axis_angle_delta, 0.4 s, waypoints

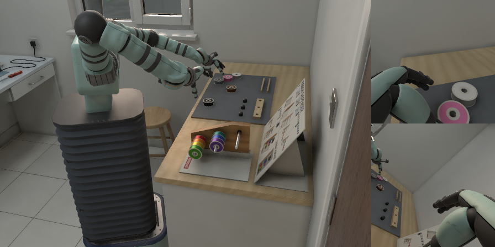R 398 -302 340, 35 36 -87, 61 61 50, 81, tips 13 -10 103, 18 89 104, 3 90 105. L 657 462 73, 64 -18 -74, -27 -96 0, 81, tips 13 10 103, 18 -88 104, 3 -89 105. Base. Camera 195 -1470 875, 10 86 -51, 99 -14 -5

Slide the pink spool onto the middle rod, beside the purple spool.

right position: 0.0 0.0 0.0; rotation: 1.00 -0.06 0.01 0.1; thumb: 0.0 0.0 0.0; index: 0.0 0.0 0.0; middle: 0.0 0.0 0.0
left position: 0.9 -0.2 -1.5; gripper: 7.6; thumb: 0.0 -0.4 0.1; index: 0.0 0.8 0.1; middle: 0.0 0.4 0.0
base: 0.0 0.0 0.0
